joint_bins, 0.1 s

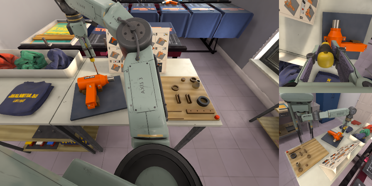R joints -20 117 -95 53 -68 104 126, 650 461 231, 4 -4 -100, -79 -61 0, 30. Torso joints 612. Base. Head 20 50. Camera 228 26 537, 60 22 -77, 34 -94 0

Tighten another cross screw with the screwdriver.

127 128 127 126 130 130 144 46 128 128 128 128 128 128
